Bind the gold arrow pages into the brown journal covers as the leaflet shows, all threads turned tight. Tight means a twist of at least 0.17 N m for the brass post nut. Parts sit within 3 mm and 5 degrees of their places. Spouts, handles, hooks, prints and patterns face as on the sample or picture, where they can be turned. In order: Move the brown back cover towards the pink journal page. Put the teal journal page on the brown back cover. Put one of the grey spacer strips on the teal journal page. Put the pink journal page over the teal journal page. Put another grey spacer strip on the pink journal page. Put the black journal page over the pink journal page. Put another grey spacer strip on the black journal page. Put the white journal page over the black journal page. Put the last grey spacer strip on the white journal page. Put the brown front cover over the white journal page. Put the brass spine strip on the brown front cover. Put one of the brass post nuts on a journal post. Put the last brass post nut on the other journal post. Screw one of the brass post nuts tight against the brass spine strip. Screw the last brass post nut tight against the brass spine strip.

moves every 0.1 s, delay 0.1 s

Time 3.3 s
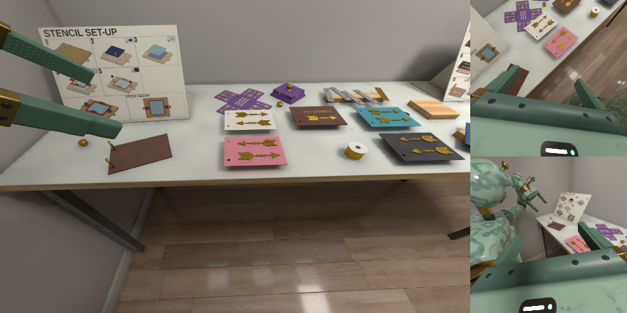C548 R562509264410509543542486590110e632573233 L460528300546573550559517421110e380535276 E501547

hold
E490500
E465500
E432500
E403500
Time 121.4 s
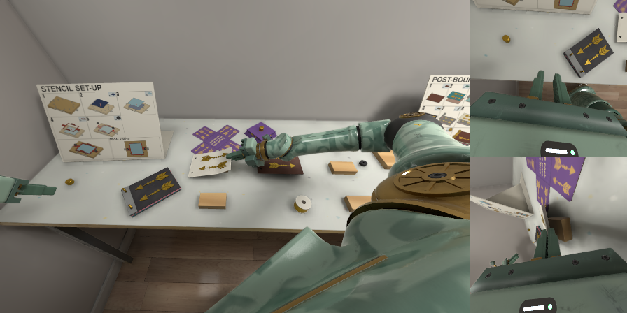C548 R497620362415546525547588498002e601559321 L384595308509588547598500481019e377556211 E466547

R495469497499496502500
R482465494498491504500
R469474492498487506500
R460486491498484507500e475512515
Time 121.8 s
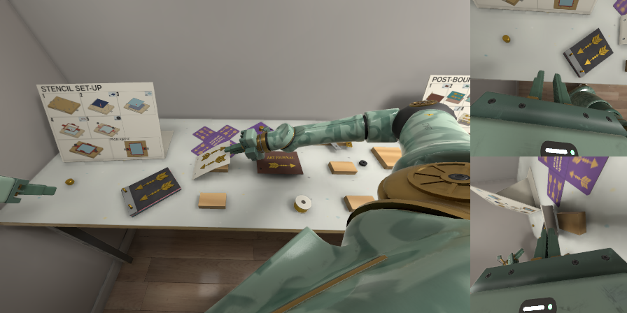C548 R492607361411543517543590501002e599554324 L384595308509588547598500481019e377556211 E466547

R457496490497483507500e467520516
R457501490498483507500e462524514
R458506489498484507500e458527512
R458507489498484508500e454525510
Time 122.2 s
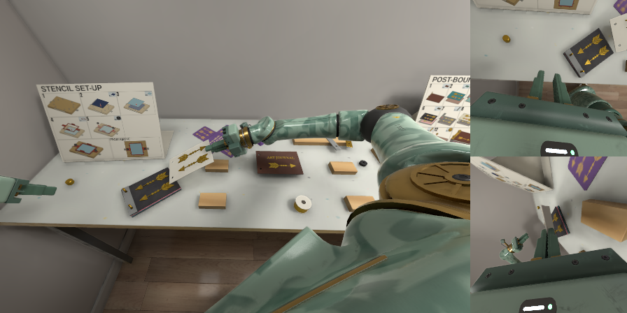C548 R474607357406533492533594507002e583564331 L384595308509588547598500481019e377556211 E466547

R458507490498484507500e450523508
R459505490498484507500e446519506
R461504489498485506500
R465503490498487505500
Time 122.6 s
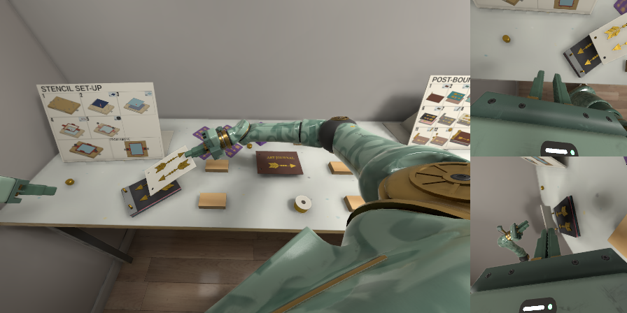C548 R456610353408523468520597511002e560572333 L384595308509588547598500481019e377556211 E466547

R475506490499492503500
R484508491
R494506495
R499502499
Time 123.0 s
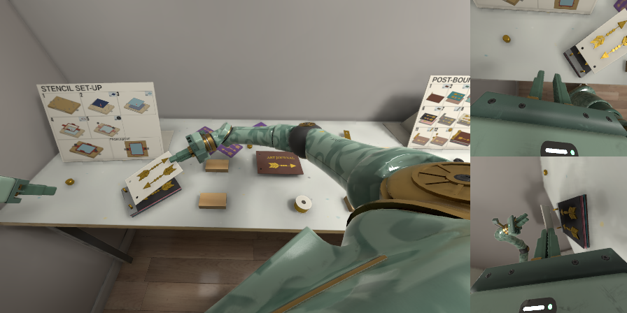C548 R446612349411519459515598511002e549575332 L384595308509588547598500481019e377556211 E466547

hold
hold
hold
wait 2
R496501497499501502500
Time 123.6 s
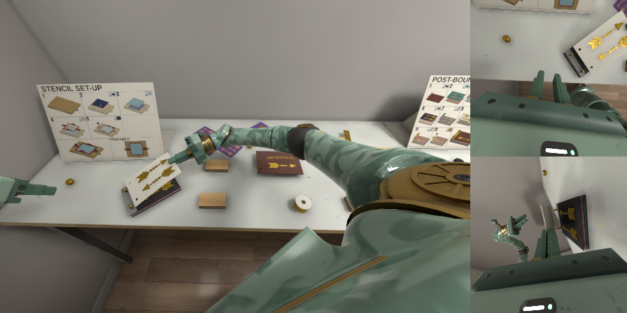C548 R446613349411519459516598511002e549575332 L384595308509588547598500481019e377556211 E466547

R491502494499501503500
R490504492499501503500
R491505493499500502500
R494505495
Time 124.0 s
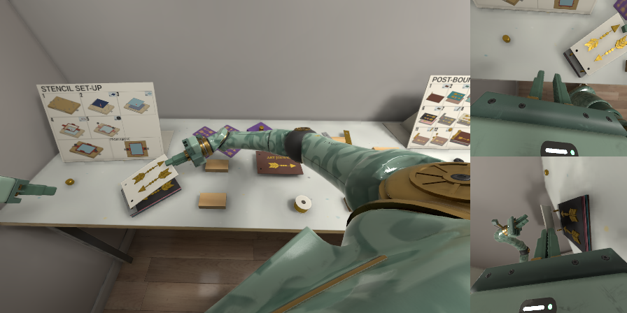C548 R442614347409515460512599510002e546578330 L384595308509588547598500481019e377556211 E466547

R497504497
R498504498
R499504498
R499504499
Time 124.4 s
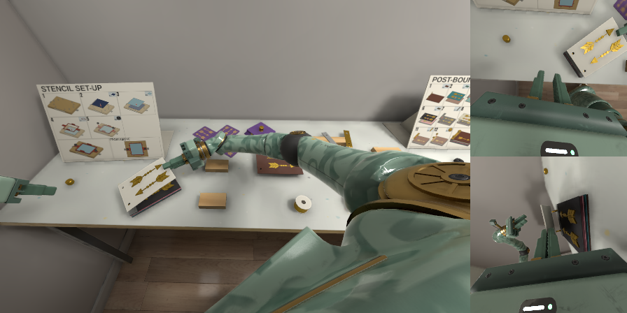C548 R441616346410515460512599509002e544580329 L384595308509588547598500481019e377556211 E466547

R500504500
hold
hold
hold
